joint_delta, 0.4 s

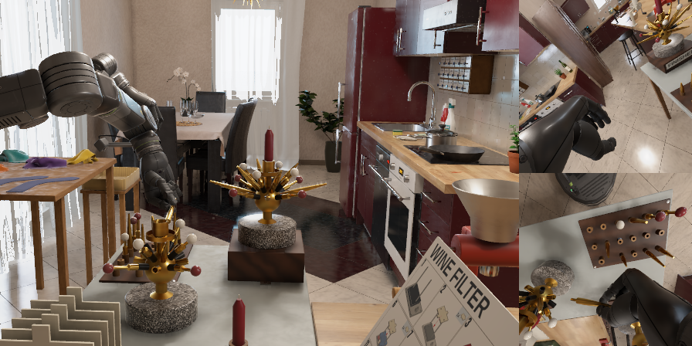R joints 108 6 -117 82 85 -90 -38, 518 -115 1078, 40 -85 -33, -2 36 -93, 0, tips 16 36 125, 17 54 126, 7 45 63, -10 43 56, -22 42 52. L joints 76 68 -51 108 74 -79 26, 490 335 1183, 9 -2 -100, -98 18 -9, 26, tips 15 -26 125, 21 -67 125, 4 -67 125, -12 -67 122, -28 -70 109. Torso joints 371. Base. Camera 397 -1275 1391, 26 94 -20, 96 -26 2

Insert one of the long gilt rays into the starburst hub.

R474568481558449499486500t502509498i501490497m500500500r500500500l501500500 L501500501500501498500499t500500500i500500499m499500500r500500500l500500500 T499 B500500500
